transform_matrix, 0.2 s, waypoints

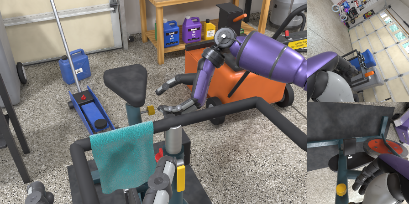R 929 -712 721, 88 35 -33, -46 47 -75, 39, tips 27 49 218, 37 114 220, 7 115 219, -22 116 213, -48 120 191. L 698 -19 1092, 48 -87 6, -85 -46 25, 168, tips 26 19 216, 37 -182 218, 7 -183 219, -22 -184 213, -49 -181 180. Camera 485 202 1453, 38 -71 -59, -89 -44 -4
right matrix: 0.111 -0.463 0.879 0.929 -0.814 0.465 0.348 -0.712 -0.570 -0.754 -0.325 0.721; gripper: 0.039; thumb: 0.027 0.049 0.218; index: 0.037 0.114 0.220; middle: 0.007 0.115 0.219; ring: -0.022 0.116 0.213; little: -0.048 0.120 0.191
left matrix: 0.191 -0.854 0.485 0.698 0.174 -0.457 -0.873 -0.019 0.966 0.251 0.061 1.092; gripper: 0.168; thumb: 0.026 0.019 0.216; index: 0.037 -0.182 0.218; middle: 0.007 -0.183 0.219; ring: -0.022 -0.184 0.213; little: -0.049 -0.181 0.180

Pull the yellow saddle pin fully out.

right matrix: 0.107 -0.462 0.881 0.969 -0.816 0.466 0.343 -0.687 -0.569 -0.755 -0.327 0.711; gripper: 0.036; thumb: 0.027 0.051 0.218; index: 0.037 0.114 0.219; middle: 0.007 0.113 0.218; ring: -0.022 0.114 0.213; little: -0.048 0.119 0.191
left matrix: 0.191 -0.854 0.484 0.697 0.174 -0.456 -0.873 -0.019 0.966 0.251 0.061 1.092
